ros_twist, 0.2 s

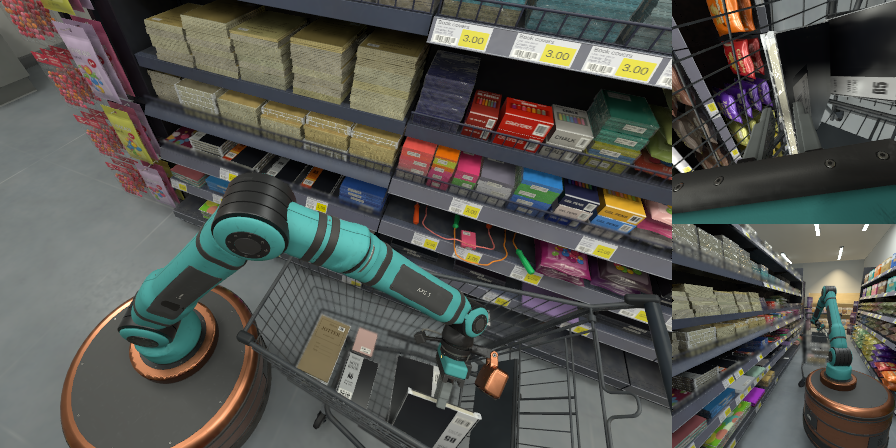R 275 -776 642, -67 -17 -72, 70 18 -69, 22. Base. Camera -10 -597 1497, 57 29 -76, 50 -87 4

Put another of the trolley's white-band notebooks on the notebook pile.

twist: {linear: {x: -0.008, y: -0.001, z: -0.006}, angular: {x: 0.07, y: -0.26, z: 0.00}}
gripper: {position: 0.022}
cmd_vel: {linear: {x: 0.000, y: 0.000}, angular: {z: 0.00}}
